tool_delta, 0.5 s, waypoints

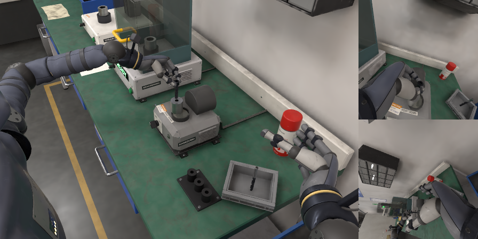R 197 388 402, -48 -8 87, 80 38 47, 96, tips 15 -12 123, 21 106 124, 4 106 125, -13 107 122, -28 104 102. L -16 583 855, 64 61 -46, -58 1 -81, 3, tips 15 -35 124, 15 -61 125, 6 -45 63, -10 -43 56, -22 -42 51. Camera 834, 0 66 75, 100 0 0

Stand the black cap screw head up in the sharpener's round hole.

R500500500 L490502508501504501497t507462480i508538478m500500500r500500500l501501500
